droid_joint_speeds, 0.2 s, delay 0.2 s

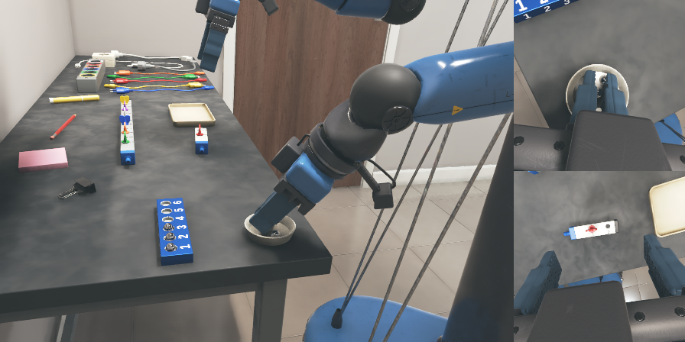R joints 0 0 112 1 -96 -4, 485 -214 915, 27 2 -96, 7 -100 0, 94. L joints -4 -20 97 20 -47 -30, 403 139 764, 50 -28 -82, -42 -90 5, 11. Torso joints 745. Camera 478 622 1049, -11 -91 -40, -99 10 6

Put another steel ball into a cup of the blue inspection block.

[0.00, 0.01, -0.01, 0.00, 0.00, 0.00, 0.00, -0.01, 0.09, 0.18, -0.08, -0.21, 0.11, 0.91, 0.000]
